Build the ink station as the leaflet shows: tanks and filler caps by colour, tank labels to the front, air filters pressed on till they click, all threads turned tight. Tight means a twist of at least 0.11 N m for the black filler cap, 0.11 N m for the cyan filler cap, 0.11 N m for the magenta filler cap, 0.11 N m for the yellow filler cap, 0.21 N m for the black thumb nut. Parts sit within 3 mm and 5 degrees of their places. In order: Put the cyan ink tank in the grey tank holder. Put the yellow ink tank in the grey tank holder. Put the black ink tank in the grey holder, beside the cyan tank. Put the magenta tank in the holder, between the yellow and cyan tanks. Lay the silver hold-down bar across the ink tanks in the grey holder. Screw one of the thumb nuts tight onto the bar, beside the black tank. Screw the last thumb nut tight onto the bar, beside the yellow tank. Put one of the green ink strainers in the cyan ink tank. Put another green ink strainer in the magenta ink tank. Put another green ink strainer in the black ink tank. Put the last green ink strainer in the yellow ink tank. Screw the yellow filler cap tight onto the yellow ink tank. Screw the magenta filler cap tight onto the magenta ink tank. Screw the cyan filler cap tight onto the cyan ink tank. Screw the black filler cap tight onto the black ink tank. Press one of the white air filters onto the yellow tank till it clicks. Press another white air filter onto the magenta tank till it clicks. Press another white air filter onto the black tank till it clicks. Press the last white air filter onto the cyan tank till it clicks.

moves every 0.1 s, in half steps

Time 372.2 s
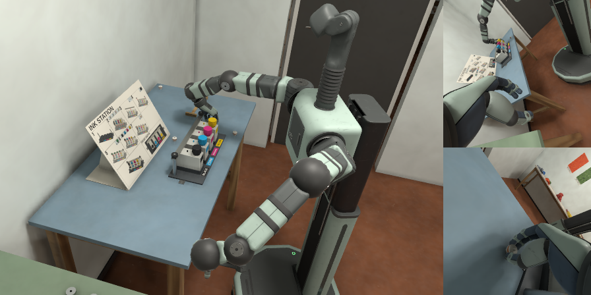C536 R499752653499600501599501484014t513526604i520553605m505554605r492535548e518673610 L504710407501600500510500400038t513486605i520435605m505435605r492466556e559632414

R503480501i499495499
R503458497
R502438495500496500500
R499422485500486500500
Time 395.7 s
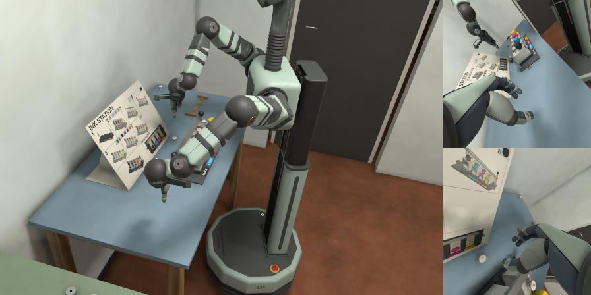C536 R458719614499600500492500600037t512514605i520564605m505564605r492534555e492622619 L467710475501600500510500400038t513486605i520435605m505435605r492466556e522631481

R501578504
R503576501
R503566501
R503552501
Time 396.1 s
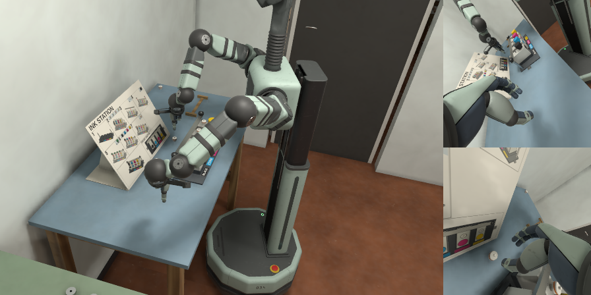C536 R457735614499600500492500600037t512514605i520564605m505564605r492534555e486633616 L467710475501600500510500400038t513486605i520435605m505435605r492466556e522631481

R503536503
R503520503
R501508504
hold
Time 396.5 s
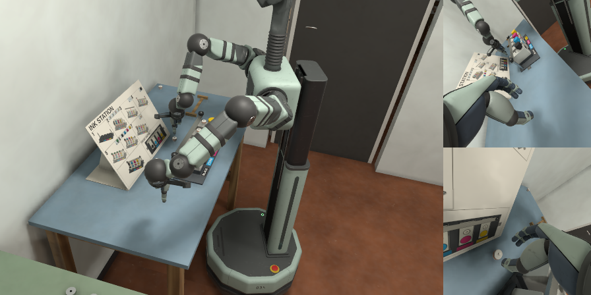C536 R457739614499600500492500600037t512514605i520564605m505564605r492534555e484638615 L467710475501600500510500400038t513486605i520435605m505435605r492466556e522631481

R503500501
hold
R503500501
R501508502
R501520504
R503534503
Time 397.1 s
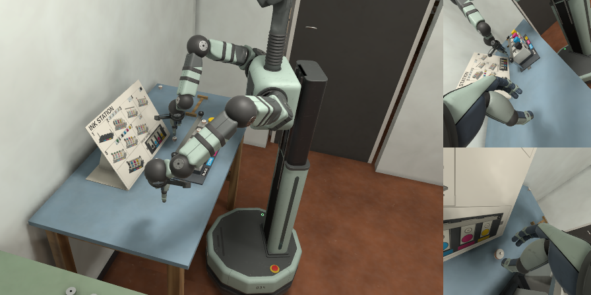C536 R457741614499600500492500600037t512514605i520564605m505564605r492534555e484640614 L467710475501600500510500400038t513486605i520435605m505435605r492466556e522631481

R503544501500500500500t500503500i500498500m500498500e487546494
R501542502t500507500i500495500m500494500
R501534502t500510500i500492500m500491500
R503520501t500511500i500490500m500489500
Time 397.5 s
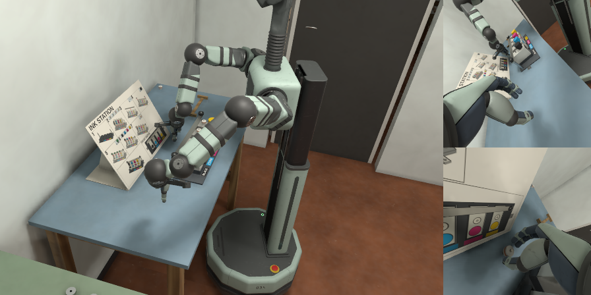C536 R457750614499600500492500600027t512520605i520560605m505559606r492534555e482648613 L467710475501600500510500400038t513486605i520435605m505435605r492466556e522631481

R503510501t500505500i500495500m500494500
Rt500504500i500495500m500495500
Rt501504499i500499500m500498499
Rt501510497i499496499m500495498r500500498
Rt502516494i499493497m500493496
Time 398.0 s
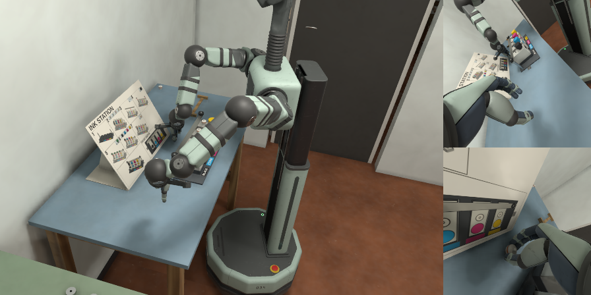C536 R457752614499600500492500600015t513526605i520553605m505553605r492534555e481649613 L467710475501600500510500400038t513486605i520435605m505435605r492466556e522631481

Rt502517494m500492496r500500497
Rt501514495i499493498m499492497
Rt500511497i499494499m499493498r500500498
R503500503r500500498
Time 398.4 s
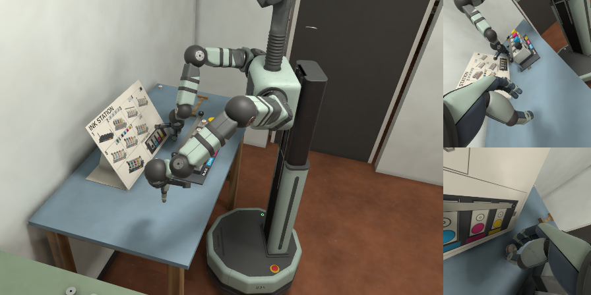C536 R457752614499600500492500600014t513527604i520553605m505553605r492534552e481649613 L467710475501600500510500400038t513486605i520435605m505435605r492466556e522631481

R503498503r500500498
R503492501500498500500r500500498
R502480499500494500500t501512496i499495498r500500498
R505458492500484500500r500500498
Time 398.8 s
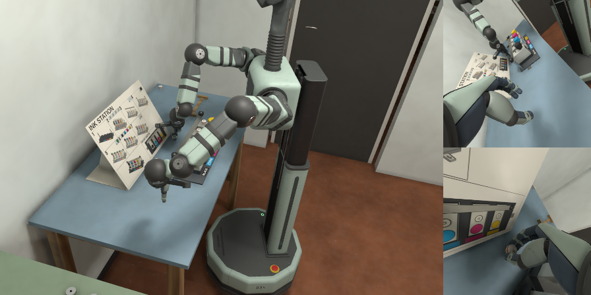C536 R457750614499600500489500599014t512526604i520553605m505553605r492534550e482647613 L467710475501600500510500400038t513486605i520435605m505435605r492466556e522631481

R509438484500474500500r500501498
R514422474500458500500
R517414466500446500500t501513496
R518414462500440500500t501515495i499494498m500493497r500501499e533430514
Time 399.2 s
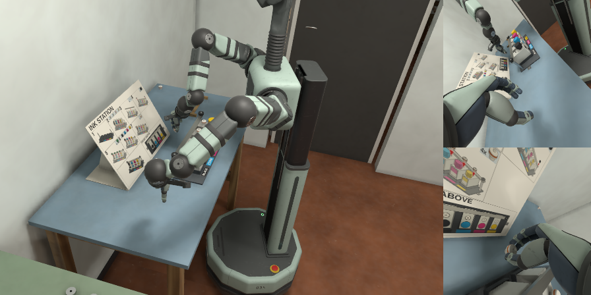C536 R460731607499600500455499589014t512526604i520553605m505553605r492535548e489631612 L467710474501600500510500400038t513486605i520435605m505435605r492466556e522631481

R517420460500436500500t501516495i499493498m500492497e529438521
R518438462500434500500t501517495i499492498e533444514
R518456462500434500500m500491497e529456511
R519476459500436500500m500491496
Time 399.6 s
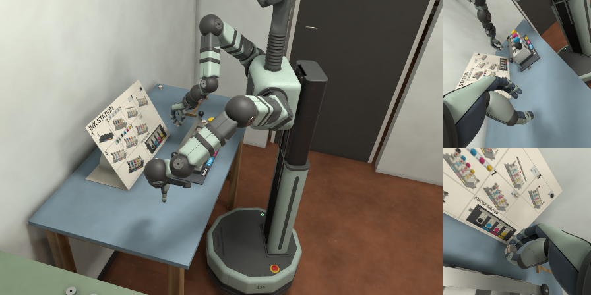C536 R464720598499600500421499561014t512527604i520553605m505553606r492536547e495619616 L467710475501600500510500400038t513486605i520435605m505435605r492466556e522631481

R518490457500436500500t501514496i499494498m500492497
R519498459499436498500t501511496i499495498m500493497
R519498459499434498500
R518498462498434501500t501511497m500494498
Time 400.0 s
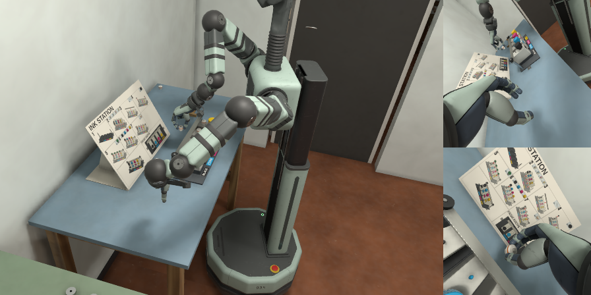C536 R468718587499600500400499509014t512526604i520552605m505553605r492536547e498615618 L467710474501600500510500400038t513486605i520435605m505435605r492466556e522631481

R518500462498436501500t501512497
R520500461500436500500t501513496m500493497
R520500461499434498500t501512496
R517500460499434498500t501513496e480506544
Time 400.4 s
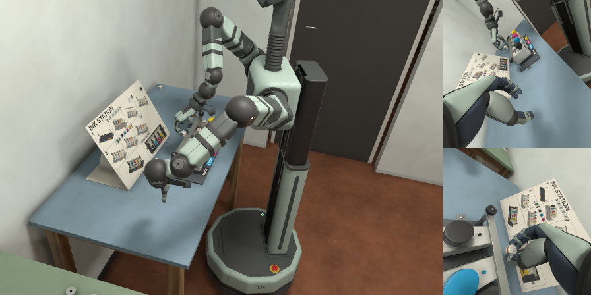C536 R472719578500600500408500460014t512526604i520552605m506553605r492536547e495615625 L467710475501600500510500400038t513486605i520435605m505435605r492466556e522631481

R517500460500436500500t502515495i499494498
R519498459500436500500t502517494i498493498m499491496
R518500462500436500500
R516510467498440501500
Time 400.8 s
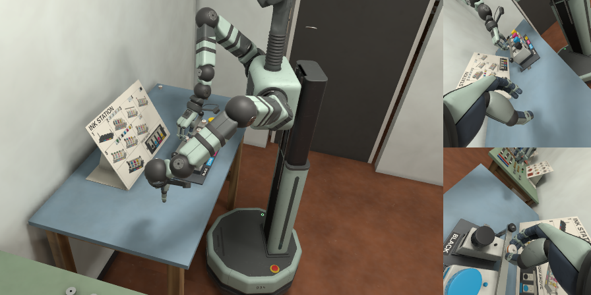C536 R475719569499600501437500422014t512526604i520553605m505553605r492536547e490618634 L467710475501600500510500400038t513486605i520435605m505435605r492466556e522631481

R513520472497450499500
R512522481499466498500t501514496i499493498m500492497
R509518488500480500500t501511497i500495499m500493498
R505510496500490500500
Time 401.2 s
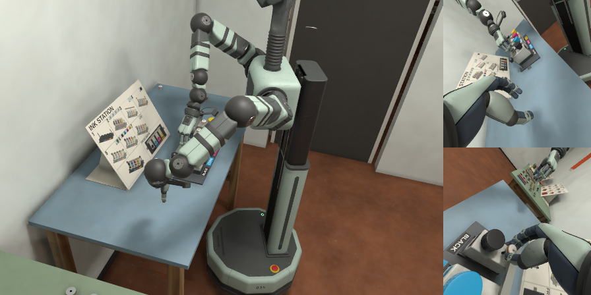C536 R476724565500600500457500410014t512526604i520553605m505553606r492536547e486624635 L467710475501600500510500400038t513486605i520435605m505435605r492466556e522631481

hold
hold
hold
R501502502
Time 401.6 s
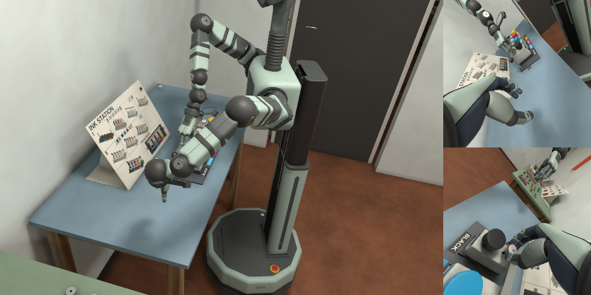C536 R476724565500600500457500410014t512526604i520553605m505553606r492536547e485624636 L467710475501600500510500400038t513486605i520435605m505435605r492466556e522631481

R501508502
R501512502499500503500
R501514502
R503514503
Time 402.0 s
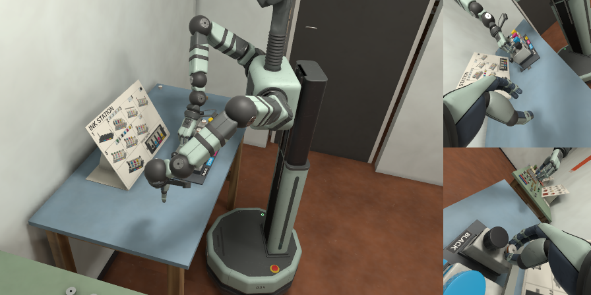C536 R476727565499600500457499410014t512526604i520553605m505553606r492536547e484626635 L467710475501600500510500400038t513486605i520435605m505435605r492466556e522631481

R503512503
R501508502
R501504502
Rt501512496
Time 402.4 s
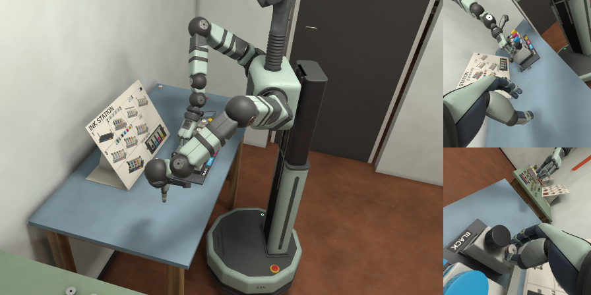C536 R476728565498600500457499410014t513526604i520553605m505553606r492536547e483628634 L467710475501600500510500400038t513486605i520435605m505435605r492466556e522631481

Rt501514496i499494498m499492496
Rt501515495
Rt502517495i498493498m500491496
Rt502519493i498492497m500491496
R503504503t502520493m500490496
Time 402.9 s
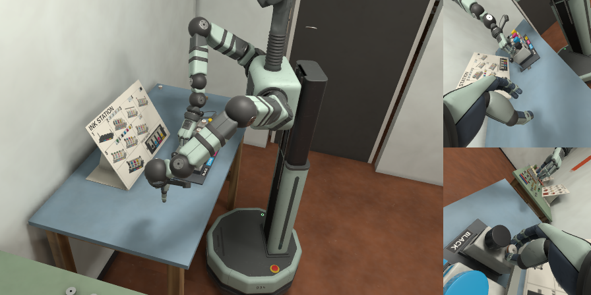C536 R476728565498600500457499410014t513526604i520552605m505552605r492536547e483628634 L467710475501600500510500400038t513486605i520435605m505435605r492466556e522631481

R503508503i499491497
R501510504t502521492
R501512504m499490495
R503514503
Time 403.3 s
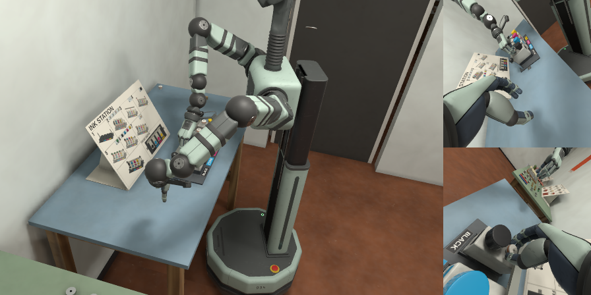C536 R476729565498600499457499410013t513526604i520552605m505552605r492536547e483628634 L467710475501600500510500400038t513486605i520435605m505435605r492466556e522631481

R503516503
Rt502523491i498491497m500489496
R501512504t503525490i498490497
R501508504t503526489i498490496m500488495
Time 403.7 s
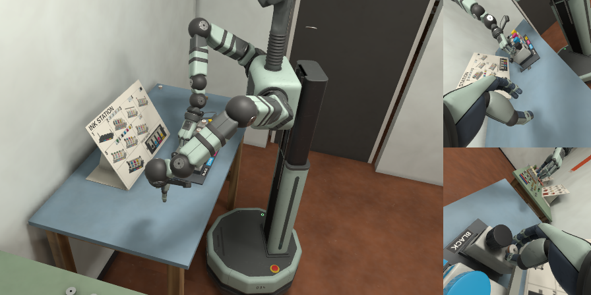C536 R476729565498600499457499410013t512526604i520551605m505552604r492536547e483628634 L467710475501600500510500400038t513486605i520435605m505435605r492466556e522632481

R501502504
R501498504t503525490m500488495
R501494504t502524490
R501494504
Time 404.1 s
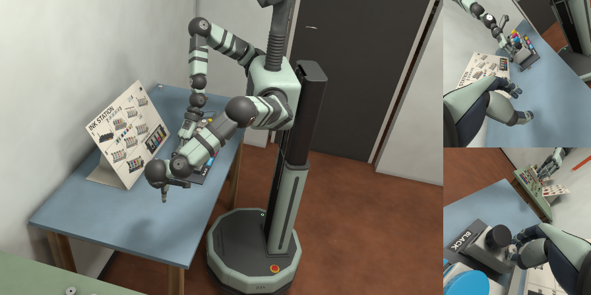C536 R476729565499600500457499410013t513526604i520552605m505552605r492536547e483628634 L467711474501600500510500400038t513486605i520435605m505435605r492466556e522632481

R503494503t501520493i498491498m500490496
R503494503t501515495i499494498m500492497
Rt501517494i499493497m499491496
Ri499492497
Rt501518494m499490496
Rt501514496i499494498m500492497
R503498501t500505499i499498499m500497499
Rt500499500i500501500m501500500
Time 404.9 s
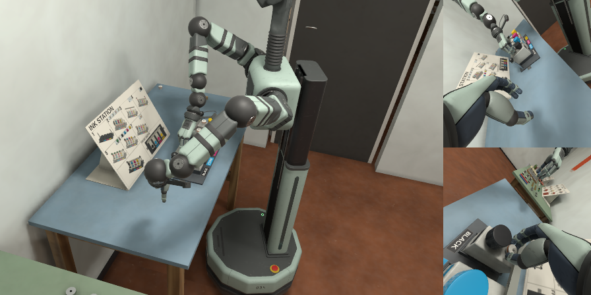C536 R476728565499600500457499410014t513526605i520553605m505553606r492536547e483627634 L467710475501600500510500400038t513486605i520435605m505435605r492466556e522631481

Rm500501500
Rt500500499i500501500m500501500
R501500504t500500499i500501500m500501500
Rt500498500i500503500m500503500
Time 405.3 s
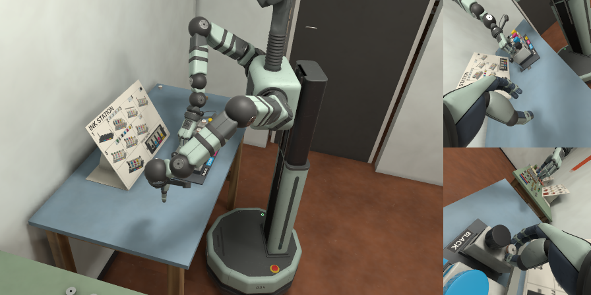C536 R476728565499600500457499410018t513524604i521555605m505555606r492536547e483627634 L467710475501600500510500400038t513486605i520435605m505435605r492466556e522631481

Rt500493500i500506500m500507499r500499502
R503496501i500506500m500506499r500499504
R503488501r500498505
R502478506t500499500i499501500m500501500r500499505
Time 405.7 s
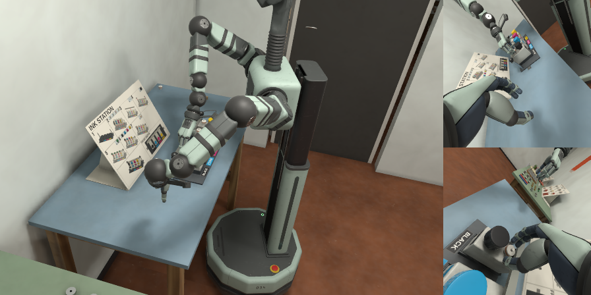C536 R476727565499600500457499410030t513518604i521561605m505561605r492534551e484626634 L467710475501600500510500400038t513486605i520435605m505435605r492466556e522631481

R499464515500504500500t500497500i499503500m500503500r500499504
R492458531500512500500t500497500r500500503
R488468553500520500500t500497500i500503500
R482480573500526500500e510484556
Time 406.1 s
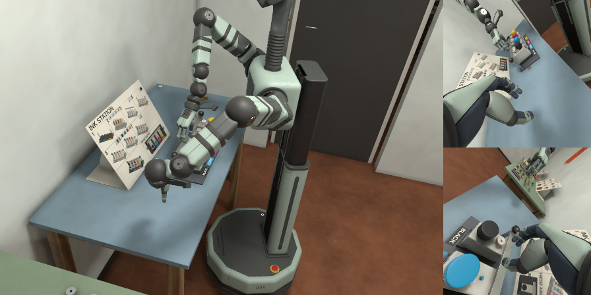C536 R474719573499600500447499415036t512515604i520564605m505564605r492534555e488620641 L467710474501600500510500400038t513486605i520435605m505435605r492466556e522631481

R477492587499532498500
R471498596500536500500
R472500598500538500500
R474498597500538500500
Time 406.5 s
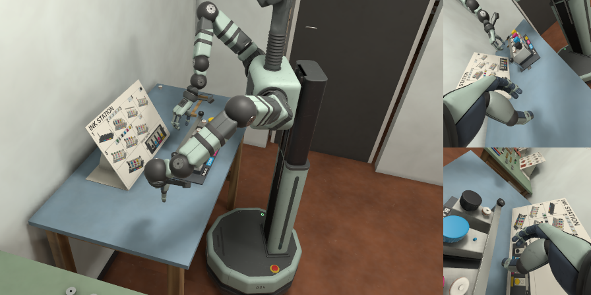C536 R468719594499600499426499433036t512515604i520564605m505564605r492534555e490618656 L467710475501600500510500400038t513486605i520435605m505435605r492466556e522631481

R474498597500536500500
R472500599502536499500
R472500599502538499500
R472500599501538502500e525508561
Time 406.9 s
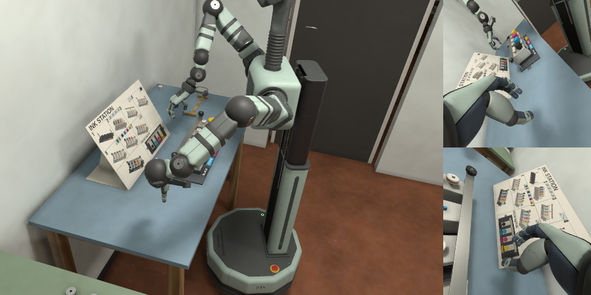C536 R461719616500600500410500456036t512515604i520564605m505564605r492534555e496617669 L467710475501600500510500400038t513486605i520435605m505435605r492466556e522631481

R472500598501538502500
R472498598500538500500
R472498598500536500500
R472500598500536500500
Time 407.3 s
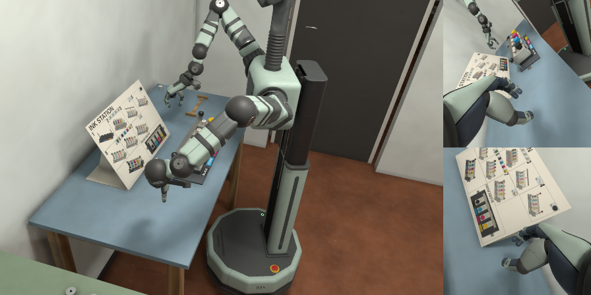C536 R455719637500600499401499484036t512515604i520564605m505564605r492534555e502619682 L467710475501600500510500400038t513486605i520435605m505435605r492466556e522631481

R472500598502538499500
R472498598502538499500
R474498597500536500500e523516534
R474500597501536502500e520518531
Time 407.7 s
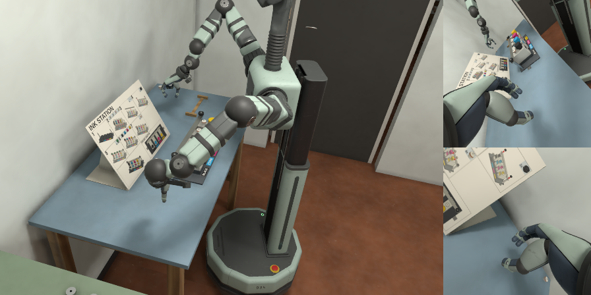C536 R449719659500600499401500512036t512515604i520564605m505564605r492534555e509622691 L467710475501600500510500400038t513486605i520435605m505435605r492466556e522632481

R474500599501538502500e511512519
R472498599502538499500e507510514
R472498598502538499500
R471500596500538500500
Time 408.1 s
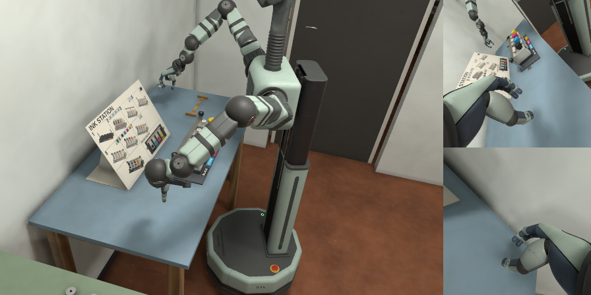C536 R442719681500600500409500540036t512515604i520564605m505564605r492534555e511624695 L467710475501600500510500400038t513486605i520435605m505435605r492466556e522632481

R473498595501536502500
R474498597501536502500
R474500597500538500500
R472500598500538500500
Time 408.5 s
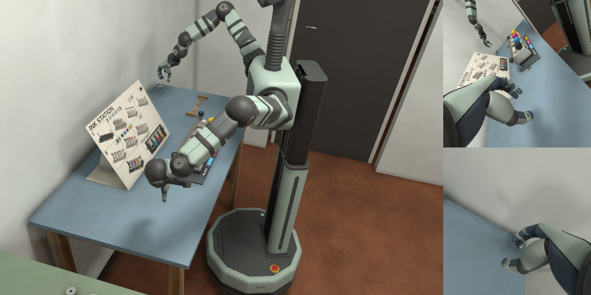C536 R436719702500600499424500565036t512515604i520564605m505564605r492534555e509627695 L467710475501600500510500400038t513486605i520435605m505435605r492466556e522632481

R471498596502536499500
R474502597502536499500
R474514597501538502500
R474528592501536502500
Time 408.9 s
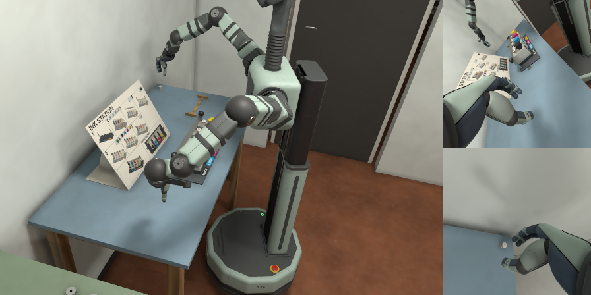C536 R430722724500600500445500584036t512515604i520564605m505564605r492534555e502633693 L467710475501600500510500400038t513486605i520435605m505435605r492466556e522632481

R475546588503534501500
R478560578503530501500
R482564562501524502500
R489558545501516502500
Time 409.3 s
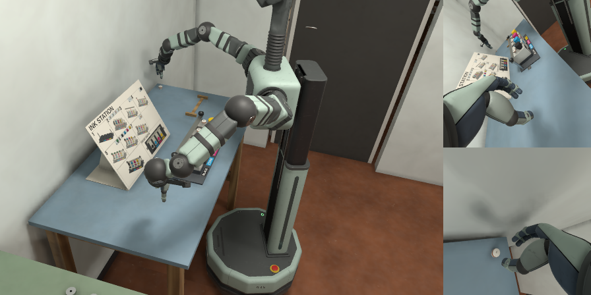C536 R425734740500600500464500593036t512515604i520564605m505564605r492534555e490650689 L467710475501600500510500400038t513486605i520435605m505435605r492466556e522631481

R496540525501508502500
R501520508500504500500
R502506499
hold
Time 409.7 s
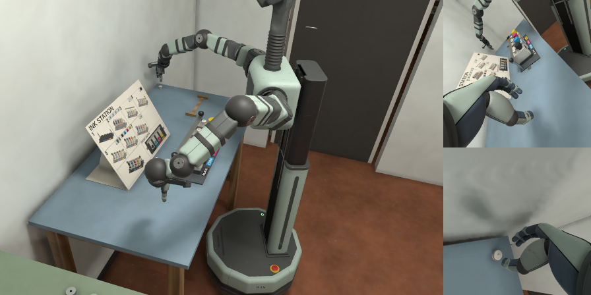C536 R424739742500600500466500594036t512515604i520564605m505564605r492534555e487658687 L467710475501600500510500400038t513486605i520435605m505435605r492466556e522631481

R502498499
hold
R504502501
R504510501501500502500
R504522499
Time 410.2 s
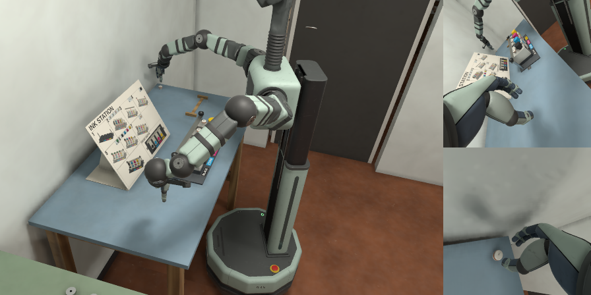C536 R424740742499600501466499594036t512515604i520564605m505564605r492534555e487659687 L467710475501600500510500400038t513486605i520435605m505435605r492466556e522631481

R504538499
R504546499t500503500i500498500m500498500
R504542499t500506500i500494500m500494500
R502528499t500510500i500491500m500491500
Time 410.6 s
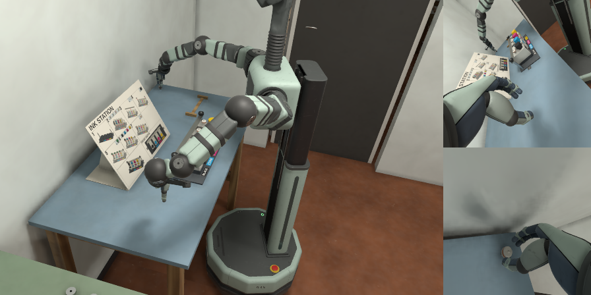C536 R424749742499600501466499594032t512517604i520562605m505562605r492534555e486666685 L467710475501600500510500400038t513486605i520435605m505435605r492466556e522631481

R502516499t500511500i500489500m500489500
R504508499t500502500i500499500m500499500
Rt500498500i500501500m500499500
Rt500502499i500498499m500498499
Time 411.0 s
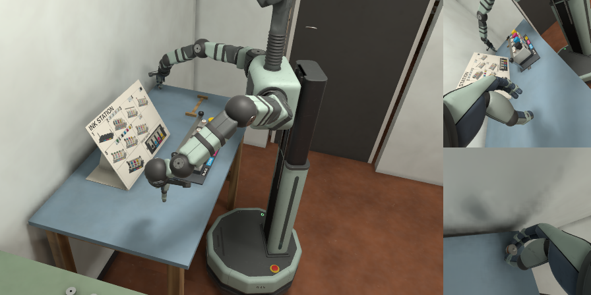C536 R424751742499600501466499594020t512523604i520556605m505556605r492534555e486669685 L467710475501600500510500400038t513486605i520435605m505435605r492466556e522631481

Rt501509498i499494499m500494498r500500499
Rt502516495i499491498m500492497r500500497
Rt502515495i499492498m499492497
hold
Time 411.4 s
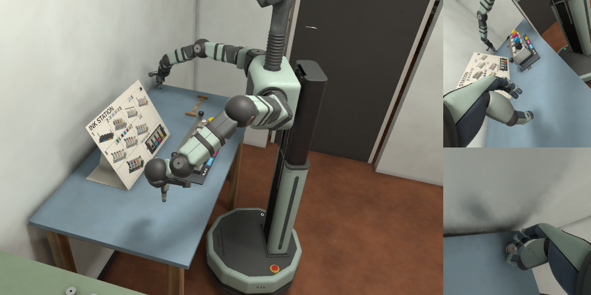C536 R424752742499600501466499594014t513526604i520553605m505553604r492534553e486669685 L467710475501600500510500400038t513486605i520435605m505435605r492466556e522631481

Rt501514496i499492498r500500498
Rr500500498
Rt501512496i499493498m500494498r500500498
Rt500509498i499495499m501496499r500500498
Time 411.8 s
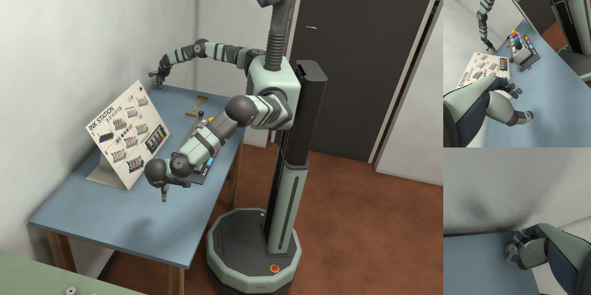C536 R424751742499600501466499594014t513526604i520553605m504552604r492534550e486669685 L467710475501600500510500400038t513486605i520435605m505435605r492466556e522631481

R504496499r500500498
Rr500501498
R504498499
hold
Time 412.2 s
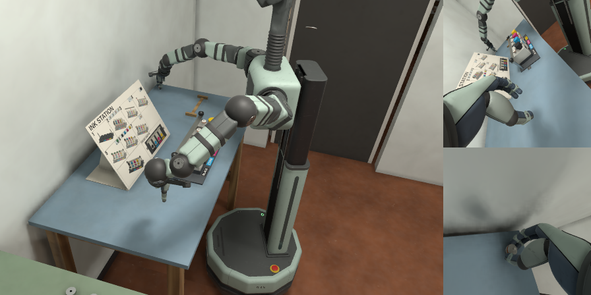C536 R424751742499600501466499594015t512526604i520553605m506553605r492535548e486669685 L467710475501600500510500400038t513486605i520435605m505435605r492466556e522631481

hold
R504486499t501510497i499494498r499501499
R503472497t501511497m499495498
R505452496500498500500t501513496i499492498m499493498
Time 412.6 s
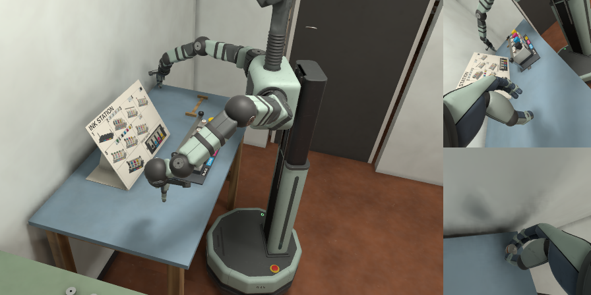C536 R424749742499600501466499594015t512526604i520553605m506553605r491536547e486666686 L467710475501600500510500400038t513486605i520435605m505435605r492466556e522631481

R505432492500494500500r500501499
R513416472500488500500t502513496
R522408449500478500500e547398530
R531412427500466500500t502514495m500493497e566400535
